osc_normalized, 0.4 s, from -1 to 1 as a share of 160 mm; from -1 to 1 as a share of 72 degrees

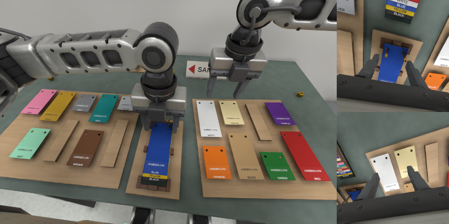R 427 -113 86, 0 0 -100, 3 -100 0, 65. L 320 51 49, -7 1 -100, 1 -100 -1, 63. Base. Head 6 52. Camera 115 8 376, 62 7 -78, 11 -99 0

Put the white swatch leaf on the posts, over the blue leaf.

[0.005, 0.178, -0.186, -0.001, -0.006, 0.038, -0.19, 0.161, 0.311, 0.187, 0.001, -0.015, 0.000, -0.15, 0.000, 0.000, 0.000, 0.000, 0.000]
